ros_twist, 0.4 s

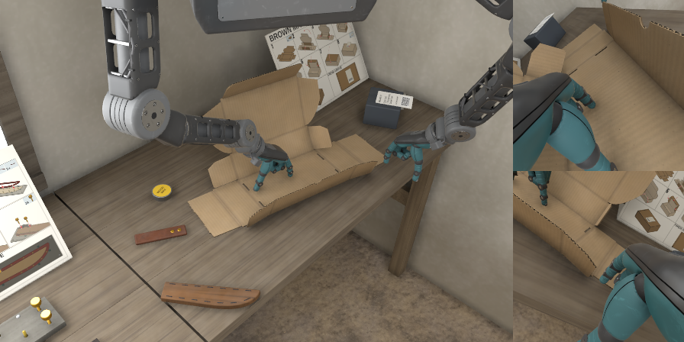R 62 -391 63, -4 9 -100, 88 48 1, 57, tips 15 -2 124, 15 96 125, 6 43 74, -10 40 66. L 137 -48 13, 1 -1 -100, -35 94 -1, 70, tips 15 11 123, 15 -104 124, 6 -43 74, -10 -40 66. Base. Camera -913 240 966, 74 -17 -65, -21 -98 1

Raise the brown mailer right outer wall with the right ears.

right_twist: {linear: {x: -0.029, y: 0.077, z: -0.006}, angular: {x: 0.00, y: 0.00, z: 0.00}}
right_gripper: {position: 0.057}
right_thumb: {thumb_x: 0.000, thumb_y: 0.000, thumb_z: 0.000}
right_index: {index_x: 0.000, index_y: 0.000, index_z: 0.000}
right_middle: {middle_x: 0.000, middle_y: 0.000, middle_z: 0.000}
right_ring: {ring_x: 0.000, ring_y: 0.000, ring_z: 0.000}
left_twist: {linear: {x: 0.000, y: 0.000, z: 0.000}, angular: {x: 0.00, y: 0.00, z: 0.00}}
left_gripper: {position: 0.055}
left_thumb: {thumb_x: 0.000, thumb_y: 0.000, thumb_z: 0.000}
left_index: {index_x: 0.000, index_y: 0.000, index_z: 0.000}
left_middle: {middle_x: 0.000, middle_y: 0.000, middle_z: 0.000}
left_ring: {ring_x: 0.000, ring_y: 0.000, ring_z: 0.000}
cmd_vel: {linear: {x: 0.000, y: 0.000}, angular: {z: 0.000}}
